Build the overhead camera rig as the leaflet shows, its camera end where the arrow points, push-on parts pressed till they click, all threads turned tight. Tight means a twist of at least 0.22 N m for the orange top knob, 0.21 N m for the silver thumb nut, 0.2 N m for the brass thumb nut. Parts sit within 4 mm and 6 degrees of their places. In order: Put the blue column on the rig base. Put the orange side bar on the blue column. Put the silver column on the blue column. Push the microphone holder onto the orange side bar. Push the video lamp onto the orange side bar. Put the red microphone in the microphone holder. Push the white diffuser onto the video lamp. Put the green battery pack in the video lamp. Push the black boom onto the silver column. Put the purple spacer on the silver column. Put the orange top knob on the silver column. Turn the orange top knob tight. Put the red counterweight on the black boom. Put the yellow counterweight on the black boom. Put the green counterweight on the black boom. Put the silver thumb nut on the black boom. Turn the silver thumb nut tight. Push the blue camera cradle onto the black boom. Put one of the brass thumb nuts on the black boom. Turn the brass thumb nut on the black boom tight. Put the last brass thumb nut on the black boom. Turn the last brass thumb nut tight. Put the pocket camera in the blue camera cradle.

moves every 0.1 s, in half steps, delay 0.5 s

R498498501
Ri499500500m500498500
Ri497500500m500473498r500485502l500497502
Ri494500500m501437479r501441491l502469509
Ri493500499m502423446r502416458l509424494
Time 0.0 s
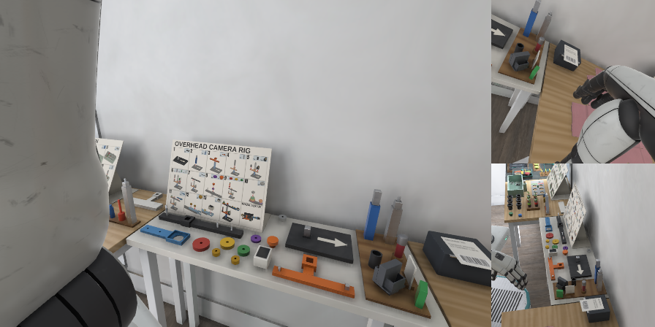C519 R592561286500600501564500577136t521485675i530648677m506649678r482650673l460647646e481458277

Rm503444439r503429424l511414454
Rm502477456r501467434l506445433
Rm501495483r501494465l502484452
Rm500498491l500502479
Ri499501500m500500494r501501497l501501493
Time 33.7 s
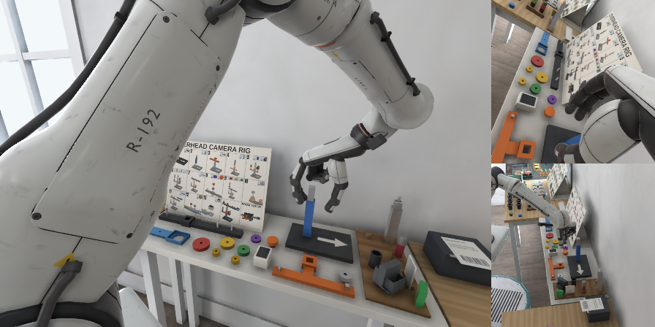C519 R545568385497600504420496560053t521529677i534604678m509603678r486557594l470556584e498470311

R497542492500490497500
R498528497
R499512498
R500502497
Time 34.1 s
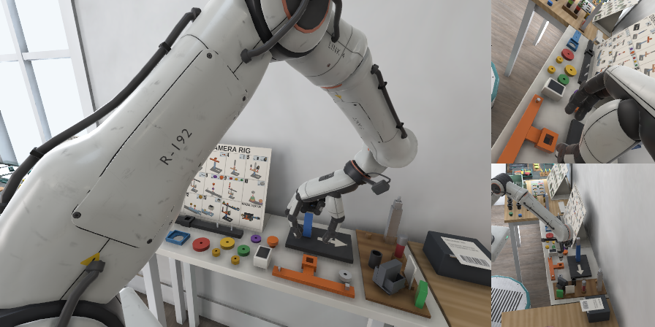C519 R544593381499600501408498540053t521529677i534604678m509603678r486557594l470556584e506478318

hold
hold
R498514501
R498530501501500502500
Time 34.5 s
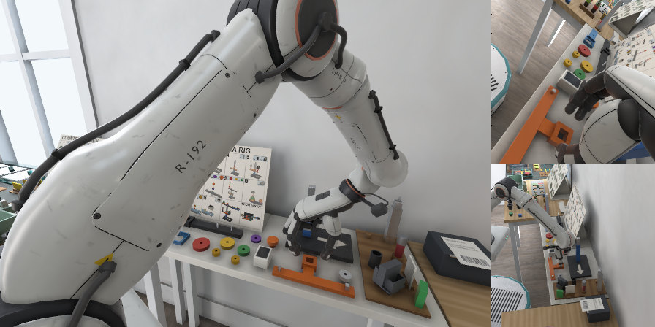C519 R544604379500600500405500533053t521529677i534604678m509603678r486557594l470556584e509482321

R500534500
R502526499
R499518498
R499512498
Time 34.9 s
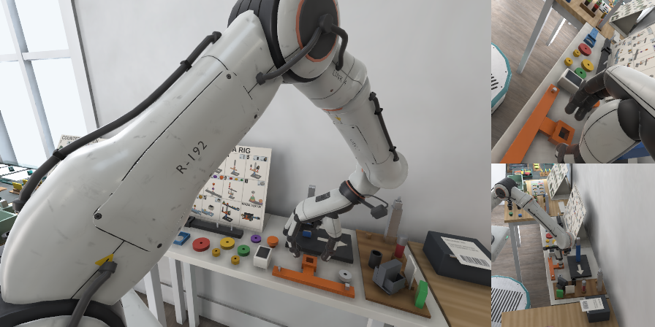C519 R544605379500600500406500533053t521529677i534604678m509603678r486557594l470556584e509482321

hold
hold
hold
Rt500505500i500495500m500495500
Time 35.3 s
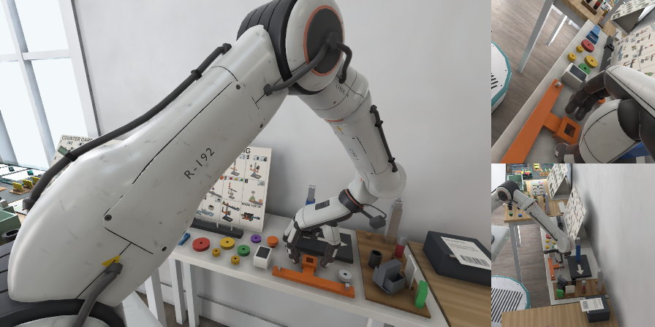C519 R544611380499600501405499533053t521529677i534604678m509603678r486557594l470556584e511486323

hold
Rt500505500i500495500m500495500
Rt500505500i500495500m500495500
Rt500505500i500495500m500495500
Rt500505500i500495500m500495500
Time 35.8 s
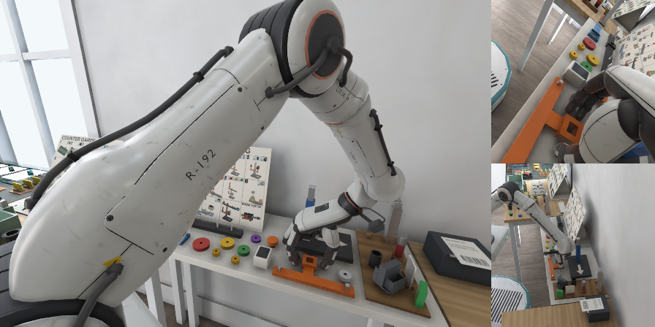C519 R544613380500600501406499533053t521529677i534604678m509603678r486557594l470556584e512486323

Rt500505500i500495500m500495500
Rt500505499i499498500m500498499r500500499
Rt501514496i499495498m500495497r500501496l500500498
Rt502523494i498491497m500491496r500500496l501500496
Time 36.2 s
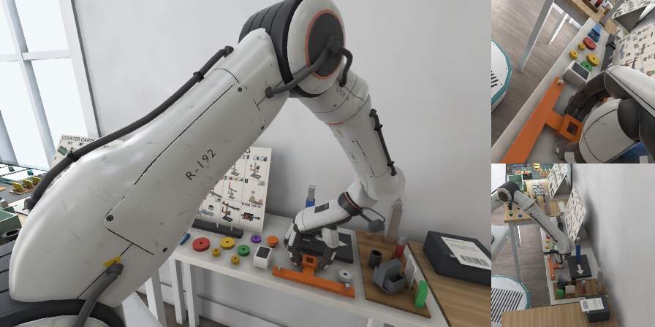C519 R544613379500600501406499533044t521533677i534598678m509598678r486557594l470556584e512486323

R499496498t502523494i499490497m499490496r500500496
R499486498t502523494i499489497m499489496r500500496l501501496
R498470497r500500496l501501496
R496454495r500501496
R495434491r500501496l500501497
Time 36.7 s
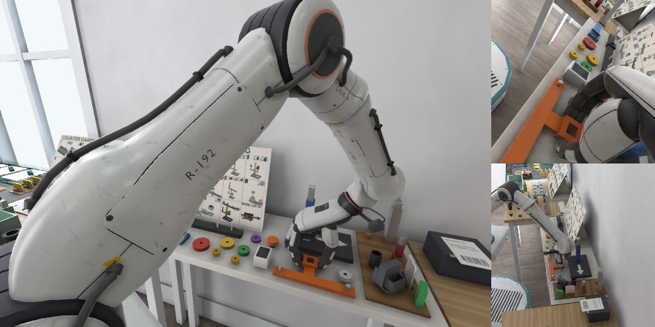C519 R544613379500600501406499533037t521536677i534594678m509594678r486557594l470556584e512486323

R490412485r500501496l500501497
R490396487
R492394496m500490497r500501497l500501497
R497394515
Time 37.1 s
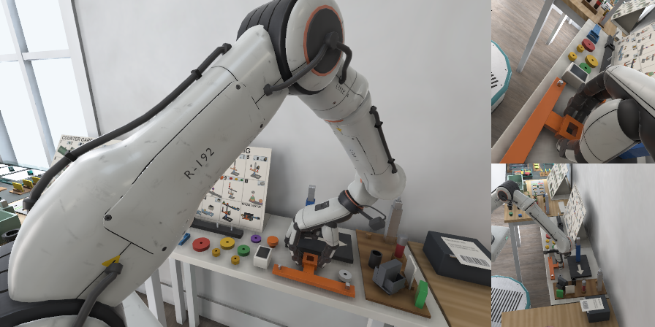C519 R544610379499600501405499533034t522538676i534594678m509593677r486557588l470557578e511485322

R502400534r499502498l500501498
R507408551
R511416563498502501500
R515426574r500502499l500501500
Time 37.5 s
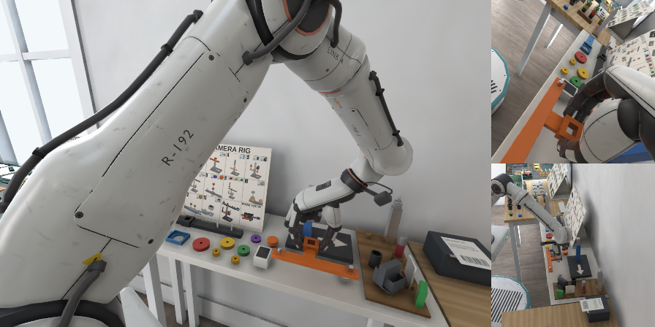C519 R543593377500600502405499533034t522538676i534594678m509593677r486558583l470558575e504476317

R518440585
R519458582
R517474570
R513492549
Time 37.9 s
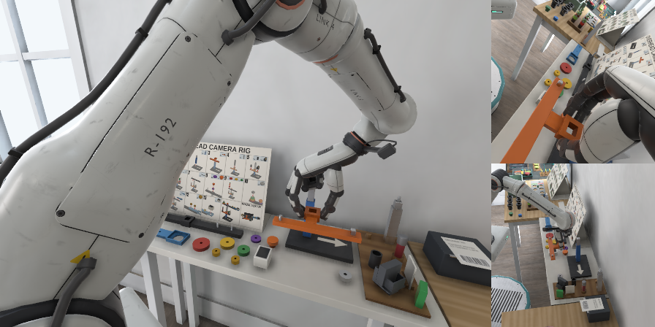C519 R543572383500600502405499533034t522538676i534594678m509594678r486559581l469559572e500473316

R505508526
R500514510
hold
hold
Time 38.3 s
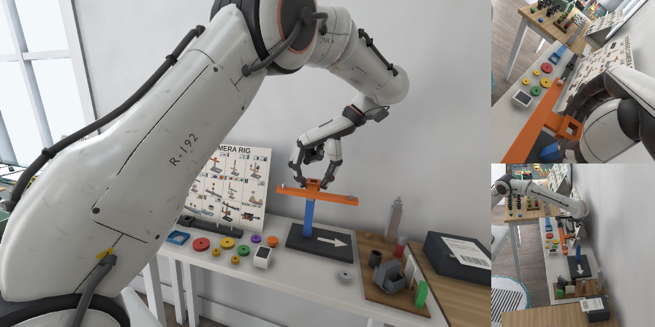C519 R547559399499600501406499533034t522538676i534594678m509594678r486561580l469560572e505482325

hold
R500500500500500500500
R501504502498500501500
R501508504
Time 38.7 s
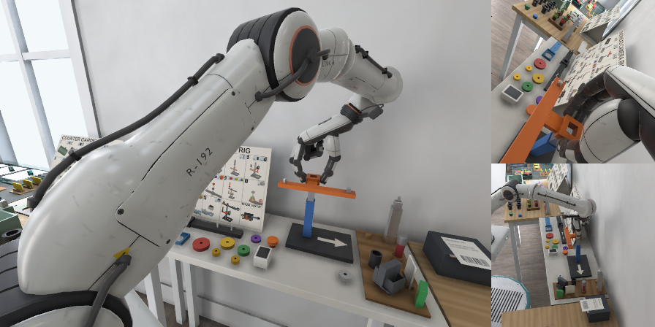C519 R549559407499600500406499533034t522538676i534594678m509594678r486561580l469560572e508488330

R500510503497500500500
R499508498
R499504496
R500502497
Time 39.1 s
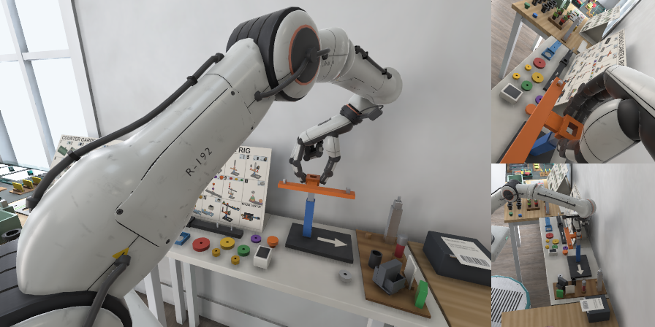C519 R549559408499600501406499533034t522538676i534594678m509594678r486561580l469560572e508488330

R499502498
R499506498
R499508498
R499508498
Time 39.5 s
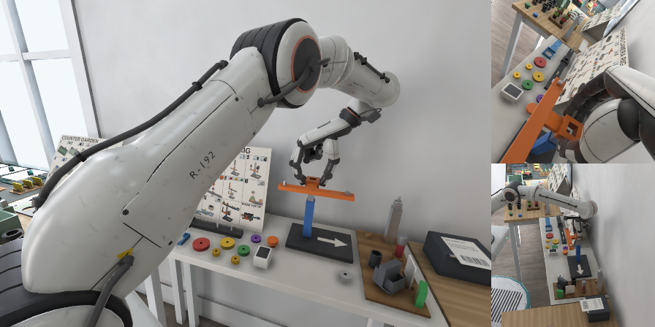C519 R549562409499600499406499533034t522538676i534594678m509594678r486561580l469560572e509490331

R499510498
R499510498
R500510497
R499508498
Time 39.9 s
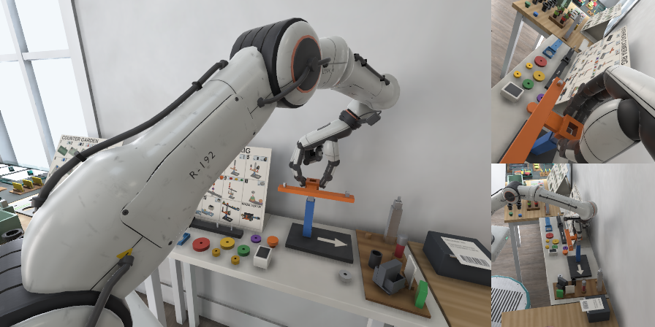C519 R549563408499600499406499534034t522538676i534594678m509594678r486561580l469560572e509490331

R499508498
R499510498
R500510500
R500510500
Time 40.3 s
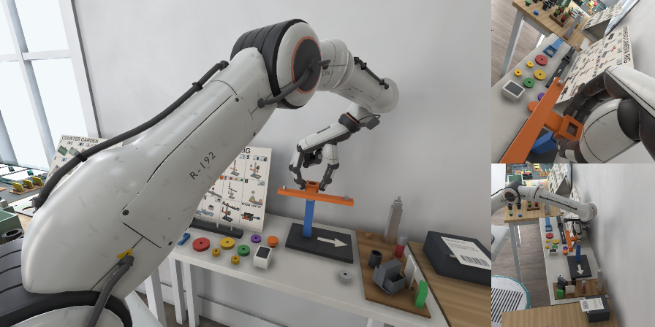C519 R549566408499600499406499534034t522538676i534594678m509594678r486561580l469560572e509490331

R499508498
R499510498
R500510497
R500510497
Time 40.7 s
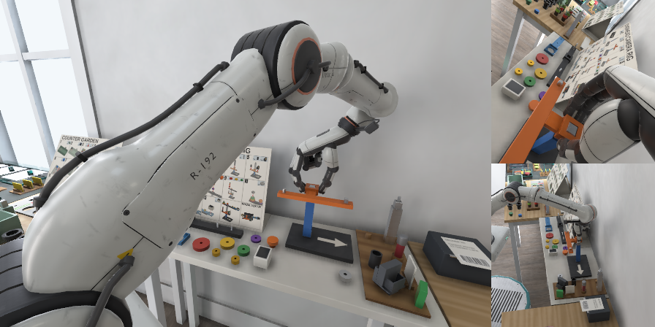C519 R549568408499600499406499534034t522538676i534594678m509594678r486561580l469560572e509490331

R499508498
R499508498
R499506498
R499504498
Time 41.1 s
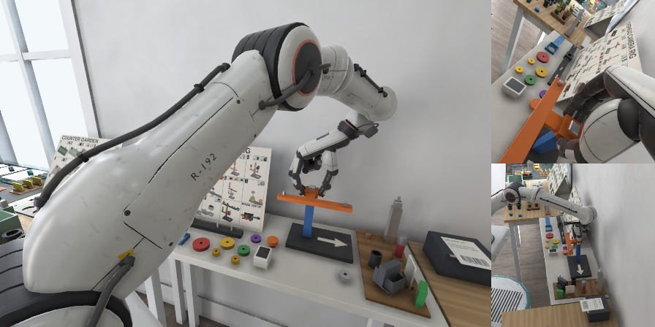C519 R549570408499600499406499534034t522538676i534594678m509593678r486561580l469560572e509491332

R499502498
R499504498
R499504498t500522494
R499504498
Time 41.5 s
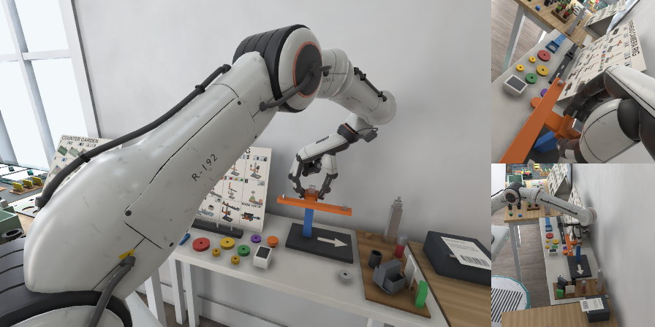C519 R549573408499600499406499534034t522538676i534594678m509593678r486561580l469560572e509491332

R499504498
R500506500
R502508499
R499498498
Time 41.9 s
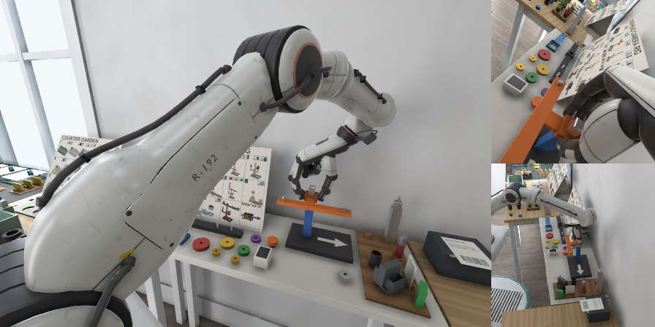C519 R549574408499600499406499534034t522538676i534594678m509593678r486561580l469560572e509492332

hold
hold
hold
hold
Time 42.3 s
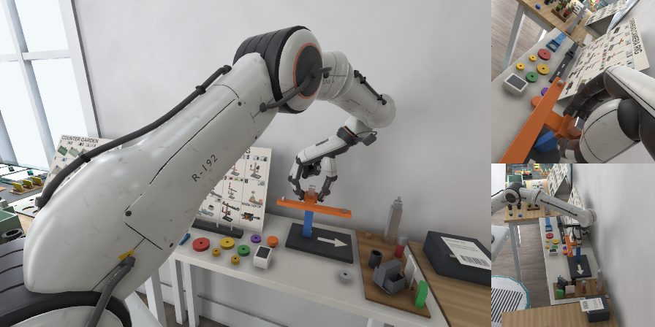C519 R549575408499600500406499534034t522538676i534594678m509593677r486561580l469560572e510492332

hold
R500500500t500516496i499492498m499493498
Rt500504499i500498499m500498499
Rt500499500i500501500m500501500
R500496497t500499500i500501500m500501500
R500488497t500498500i500502500m500502500
R499480498t500498500i500502500m500502500
R498468494t499494500i500506500m500507500r500499502l500499502
R495458487t499496500r500496505l501497504
R492448473r500497509l501497508
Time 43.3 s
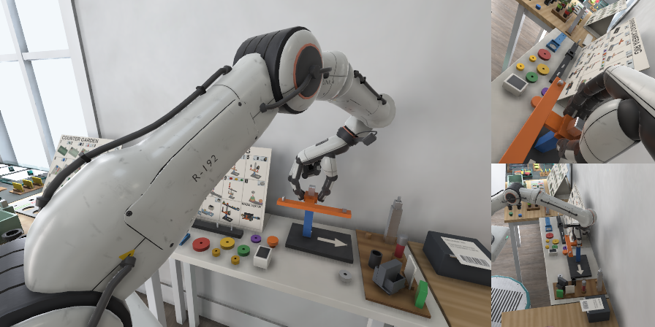C519 R549575409499600499406499534036t522537676i534594678m509594678r486561580l469560572e510492332

R490440462i499501500r500500506l501499504
R501438453501510502500r500500504l500500502
R517442451504522505500r500500503l500500502
R536458462504532505500
